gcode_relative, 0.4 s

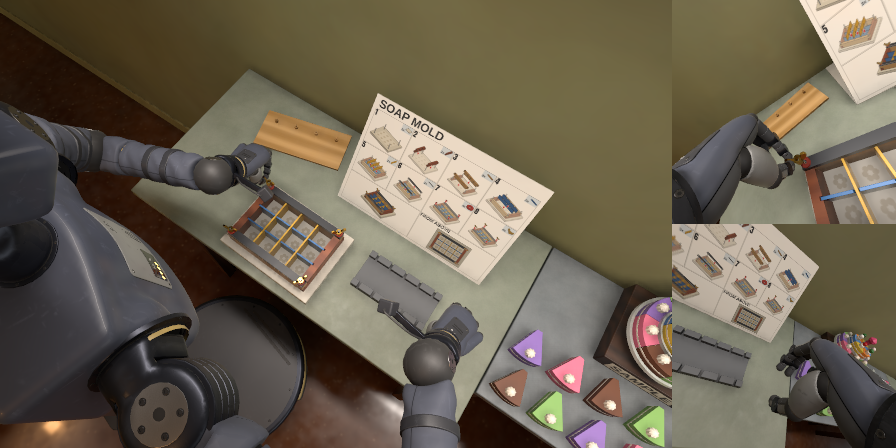R 440 -372 198, -1 0 -100, 100 -1 -1, 36, tips 15 21 125, 24 72 126, 6 72 126, -10 40 66, -21 39 59. L 411 156 113, 7 3 -100, -92 -37 -7, 0, tips 15 -37 124, 17 -51 125, 6 -45 63, -10 -42 56, -22 -42 51. Base. Camera 200 -334 1054, 25 28 -93, 75 -66 1

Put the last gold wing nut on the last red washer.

T2 G91 G1 X2.3 Y1.1 Z-5.5
